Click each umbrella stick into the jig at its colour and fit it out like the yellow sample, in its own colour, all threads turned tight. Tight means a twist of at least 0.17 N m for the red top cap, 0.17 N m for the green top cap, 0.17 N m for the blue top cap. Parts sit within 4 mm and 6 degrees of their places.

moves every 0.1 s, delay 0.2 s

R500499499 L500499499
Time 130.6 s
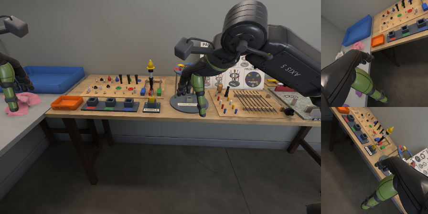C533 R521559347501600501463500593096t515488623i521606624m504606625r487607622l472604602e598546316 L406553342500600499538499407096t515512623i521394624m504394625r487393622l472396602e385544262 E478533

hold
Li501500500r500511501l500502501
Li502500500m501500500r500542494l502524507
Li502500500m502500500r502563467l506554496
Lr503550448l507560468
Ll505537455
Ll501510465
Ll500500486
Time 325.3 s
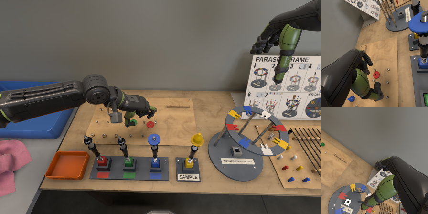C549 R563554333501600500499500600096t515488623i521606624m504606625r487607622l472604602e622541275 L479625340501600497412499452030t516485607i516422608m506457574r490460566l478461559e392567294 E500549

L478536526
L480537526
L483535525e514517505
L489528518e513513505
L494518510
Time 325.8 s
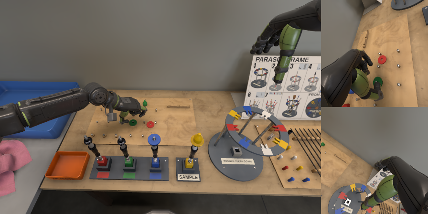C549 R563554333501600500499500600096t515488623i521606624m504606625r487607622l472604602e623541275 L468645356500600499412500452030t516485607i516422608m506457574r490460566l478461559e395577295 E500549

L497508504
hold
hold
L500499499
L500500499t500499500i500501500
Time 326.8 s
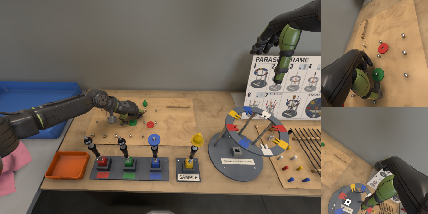C549 R563554333501600500499500600096t515488623i521606624m504606625r487607622l472604602e623541275 L465656361500600500413500451027t516483607i516424607m506456574r490460566l478461559e400582296 E500549

Li501505500r500499500
Lt500498500i500505500
L499499499i500505500
Lt500503500i499500500
Lt500500499i501502499m500500499r500500499
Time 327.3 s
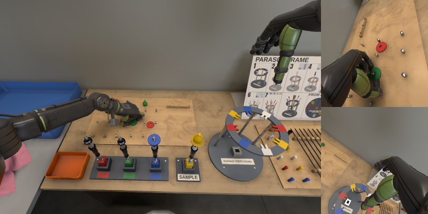C549 R563554333501600500499500600096t515488623i521606624m504606625r487607622l472604602e623541275 L465659361500600500413500451020t517478606i517430607m506456575r490460566l478461559e400584296 E500549

L500497498t500497499i501503498m500500497r500500497l501499498
L500487497t500494499i501506498
L501476493500502500500m500500497r500500497l501500497
L503466484500504500500t500494499i501508498m500500497r500500497l500500498
L505460475500505500500t500495498m500500497r500500497l500500498e483477495
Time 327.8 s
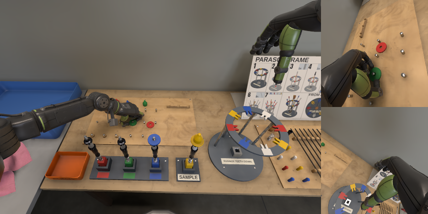C549 R563554333501600500499500600096t515488623i521606624m504606625r487607622l472604602e623541275 L465657361500600500413500451020t517478607i517431607m506456572r490460564l479460557e399583295 E500549

L506457470499507500500m500500497r500500497l500500498
L506457468499509500500
L505457469499512500500m500500497r500499497l500499498
L505455471498514500500
L504453472499515500500m500500497r500499498l500499498
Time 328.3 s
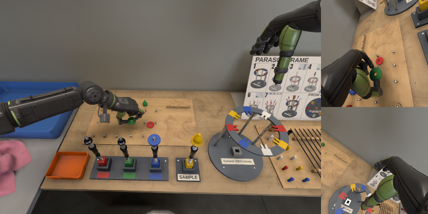C549 R563555333501600500499500600096t515488623i521606624m504606625r487607622l472604602e623541275 L468636349500600500408500461019t517478607i517431608m506456568r490460560l479460554e391572292 E500549

L504453471499515500500
L504455469499513500500m500499498r499499498l500499498e493481496
L504457466500512500500e493482495
L505463461500511500500e492485493
L506469459500510500500e494488494
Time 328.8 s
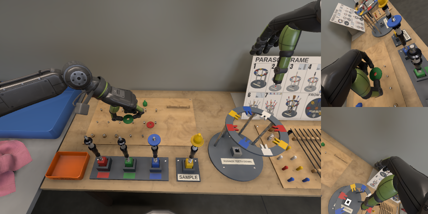C549 R563555333501600500499500600096t515488623i521606624m504606625r487607622l472604602e623541275 L470612333500600499401499485019t517478607i517431608m506456564r490458557l478459551e386563289 E500549

L505480461500507500500e495491494
L504491469500504500500e495496494
L503497483499502499500i501507497m500500499r500499500e499499498
L501498495t499497499i501505498
Lt499499499i501504498m500500501r500500501l501501501
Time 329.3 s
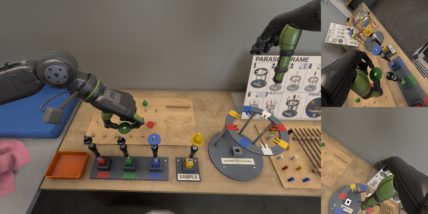C549 R563554333501600500499500600096t515488623i521606624m504606625r487607622l472604602e622541275 L473599314499600501400499500020t517478607i517431608m506455563r490458556l478458551e382557285 E500549

Lm500500503r500500502l501501502
Lr500501502
Lm500500502r500500502l500500502
L499499498
L497499496
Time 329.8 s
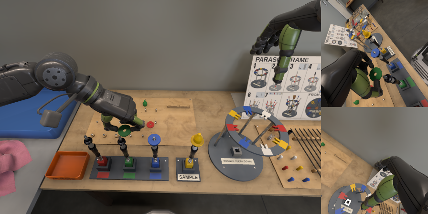C549 R563554333501600500499500600096t515488623i521606624m504606625r487607622l472604602e623541275 L474599313500600500400500501020t517478607i517431608m506455565r490458558l479459552e382557285 E500549

L496499495
L496499494
L496500495
L496500495
L496500495
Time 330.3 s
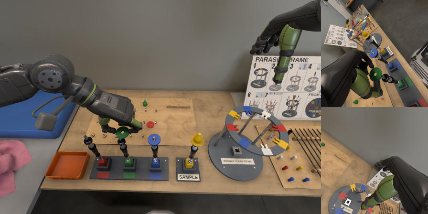C549 R563554333501600500499500600096t515488623i521606624m504606625r487607622l472604602e623541275 L472599311500600500400500501020t517478607i517431608m506455566r490458559l478459554e381557283 E500549

L496500495500500501500
L497501496
L498503498
L499505499
L500505499
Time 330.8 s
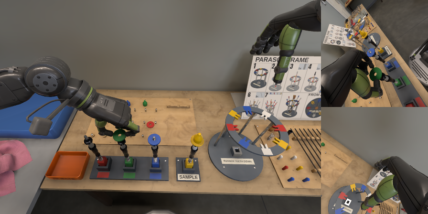C549 R563554333501600500499500600096t515488623i521606624m504606625r487607622l472604602e623541275 L470599309499600500400499501020t517478607i517431608m506455566r490458559l478459554e379557281 E500549

L500505499
L500505499
L500505499
L500505499
L500505499
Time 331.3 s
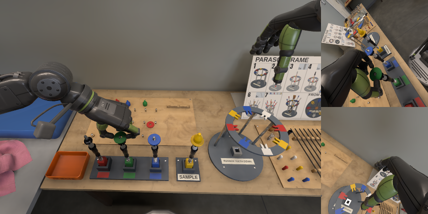C549 R563554333501600500499500600096t515488623i521606624m504606625r487607622l472604602e623541275 L470603309499600500400499501020t517478607i517431608m506455566r490458559l478459554e379558281 E500549

L500504499
hold
hold
L500499499t499497499
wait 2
Lr500500499
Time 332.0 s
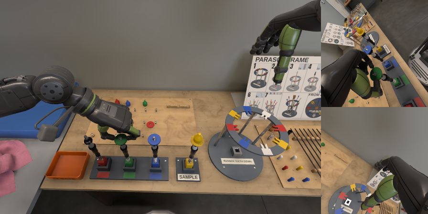C549 R563554333501600500499500600096t515488623i521606624m504606625r487607622l472604602e623541275 L470605309499600500400499501020t517478607i517431608m506455566r490458559l478459554e379559281 E500549

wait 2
L499499499500499500500t500499499i500502499
Lt500501500i500501500r500500501
Lt500502500i500498500
L500499499500501500500t499505500i500495500
Lt499505500i499492500m500500502r500501502l500501501
Lm500501505r500502503l501502503
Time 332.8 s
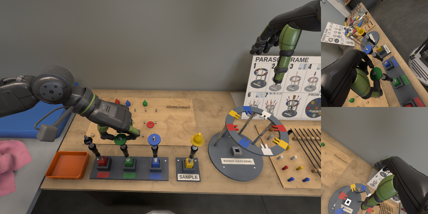C549 R563554333501600500499500600096t515488623i521606624m504606625r487607622l472604602e623541275 L470605309499600500400499500020t517479607i517431608m506455566r490458559l478459554e379559281 E500549

Lm500500505r500502503
Lm500501505r500501503l501501503
L500497499l500500502
L500486499m500500502r500500502l500500502
L500476500m500500501r500500502
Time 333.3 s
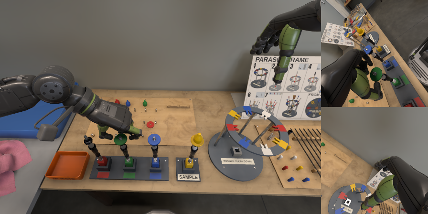C549 R563554333501600500499500600096t515488623i521606624m504606625r487607622l472604602e623541275 L470605309499600499400499501029t516484607i516423608m506456572r490460563l479461557e379559281 E500549

L501482504m500500501l500500502
L503495511l500500501
L506513523
L510526534r500500501
L511533539501499499500
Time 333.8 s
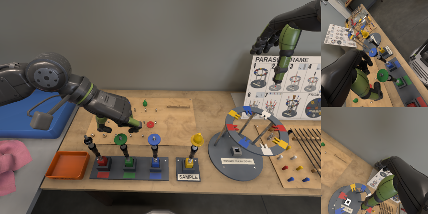C549 R563554333501600500499500600096t515488623i521606624m504606625r487607622l472604602e623541275 L471598312499600500400499501029t516484607i516423608m506457574r490460565l478461560e380557283 E500549

L511535539e519515519
L511536537e521515519
L511536536e524517519
L511539534e526520518
L511540532500501500500e527521516
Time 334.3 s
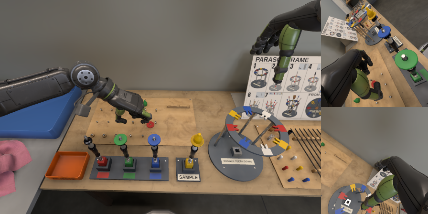C549 R563554333501600500499500600096t515488623i521606624m504606625r487607622l472604602e623541275 L477615331500600500400500500029t516484607i516423608m506457574r490460566l478461560e390565293 E500549

L511543530e530524515
L511543528e531523513
L511543527e532523510
L511541526e535523509
L508533520e530518507
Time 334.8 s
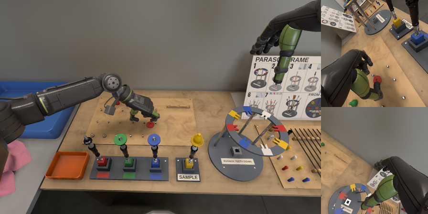C549 R563554333501600500499500600096t515488623i521606624m504606625r487607622l472604602e622541275 L482638349500600499400500501029t516484607i516423608m506457574r490460566l478461560e406577302 E500549

L505524513
L502512506
L500503501
hold
hold
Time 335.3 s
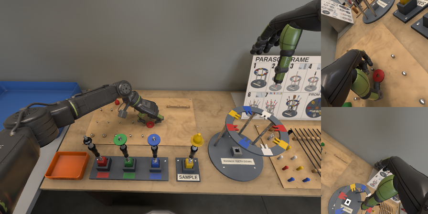C549 R563554332501600500499500600096t515488623i521606624m504606625r487607622l472604602e622541275 L486654358499600499400500502029t516484607i516423608m506457574r490460566l478461560e419585305 E500549

hold
hold
L499503499t501499500i500501500
L499507499
L499509499
L499508499501500500500t500494499i500505500
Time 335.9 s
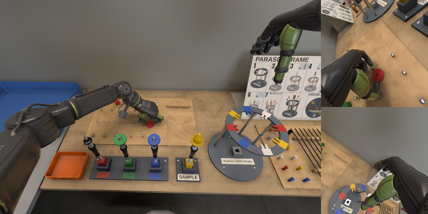C549 R563554333501600500499500600096t515488623i521606624m504606625r487607622l472604602e622541275 L486655359499600499400499501028t516483607i516423608m506457574r490460566l478461560e419585305 E500549

L499506499
L498504499i500505500
L499501500i501505500
Li501505500
Lt499502500i500501500
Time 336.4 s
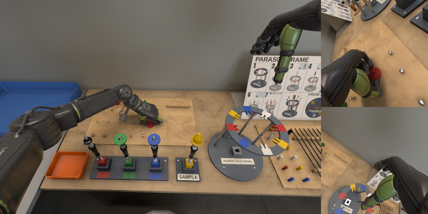C549 R563554333501600500499500600096t515488623i521606624m504606625r487607622l472604602e622541275 L486659359499600500400499501020t517478606i517429608m506457574r490460566l478461560e420587305 E500549

Lt499500500i500502499r500499499
L498496499t499498499i500503498m500500497r500500497l501499498
L496483497
L493468493500499499500t500495499i501505499m500500497r500500497l501500497
L486459485500498499500t500496499m500500497r500500497l500500498e468478495
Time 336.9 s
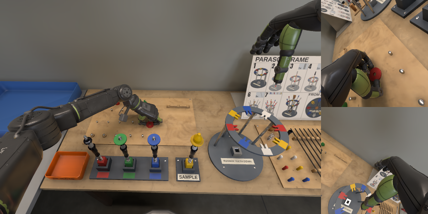C549 R563554333501600500499500600096t515488623i521606624m504606625r487607622l472604602e622541275 L486658358499600500400499501019t517478606i517431607m506457572r490460564l479461558e420587305 E500549

L479457477500497500500t500497499i501505499m500500497r500500497l500500498e461474491
L475457473499497500500i500504499m500500497r500500497l500500498
L474459472499497500500i500505498m500500497r500499498l500499498
L473460472499497500500t500497499i501506498m500500497r500499498l500499498
L472461471499496500500t499496498r500499498l500499498
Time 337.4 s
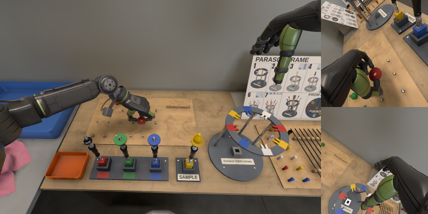C549 R563554333501600500499500600096t515488623i521606624m504606625r487607622l472604602e623541275 L477636349500600501400500497019t517477607i517430608m506456568r490460560l479460555e402576300 E500549

L472460471499494500500i501507497m500499498l500499498
L472461471500492500500t499495498i501508497m500499498r499499498l500499498
L473462470500490500500t500495498e470479466
L474462469499488499500m500499499e473478464
L473464467499489499500r500499499
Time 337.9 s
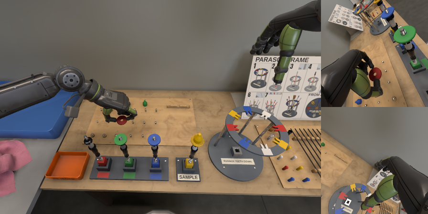C549 R563554333501600500499500600096t515488623i521606624m504606625r487607622l472604602e623541275 L462616334500600501401500485019t517477607i517431608m506456564r490459557l478458552e383566286 E500549

L473469466499491500500
L475477468499493500500
L478486473499495500500
L487493484
Lt499496498i501507497m500500499r500499499
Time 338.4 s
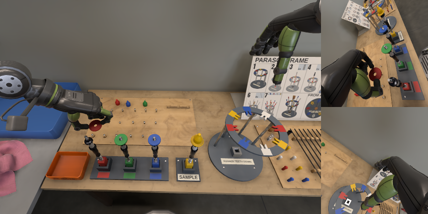C549 R563555333501600500499500600096t515488623i521606624m504606625r487607622l472604602e623541275 L449600317501600501405501468020t518477607i517431608m506455563r490458556l478458551e370557264 E500549

Li501506497
Lt499499499i500504499m500501501r500500501
Lm500501502r500501502l501501501
Li501504499m500501503r500501502l501501502
L499499497r500500502
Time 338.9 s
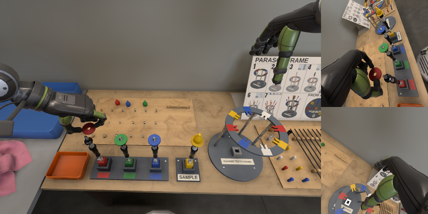C549 R563555333501600500499500600096t515488623i521606624m504606625r487607622l472604602e623541275 L447599314501600500406501467019t517477607i517431608m506455563r490457556l478458551e368557258 E500549

L498499495
L498499494
L499499494
L499499494500500501500
L498500494
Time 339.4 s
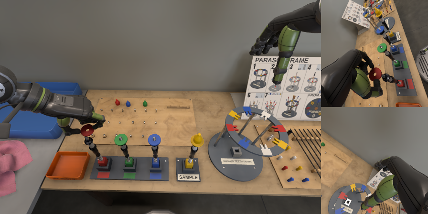C549 R563555333501600500499500600096t515488623i521606624m504606625r487607622l472604602e623541275 L446599313501600500406501467019t517478607i517431609m506456566r490458559l479459553e368556257 E500549

L498500494
L498499493
L499499493
L499501495
L500504498
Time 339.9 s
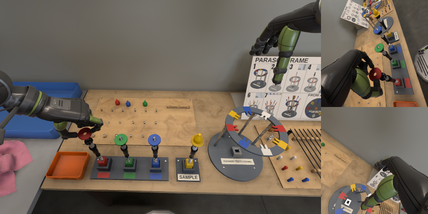C549 R563555333501600500499500600096t515488623i521606624m504606625r487607622l472604602e623541275 L445600310500600500406500467019t517478607i517431609m506456566r490458559l479459553e367556254 E500549

L500505499
L500505499
L500504499
L500505499
L500505499
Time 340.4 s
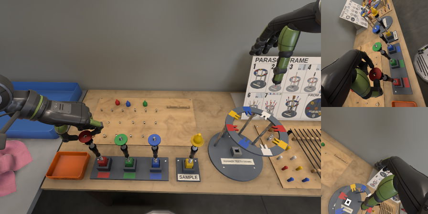C549 R563555333501600500499500600096t515488623i521606624m504606625r487607622l472604602e623541275 L445602309500600500406500467019t517478607i517431609m506456566r490458559l479459553e367556253 E500549

L500505499
L500504499
L500503499
L500501499
hold
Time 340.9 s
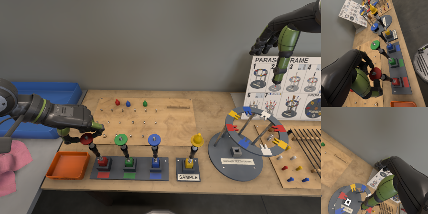C549 R563555333501600500499500600096t515488623i521606624m504606625r487607622l472604602e623541275 L445605309500600500406500467019t517478607i517431609m506456566r490458559l479459553e367557253 E500549

L500499499t501497499i500505498m500500501
hold
Lm500500499r500500499
Ll500500499
hold
hold
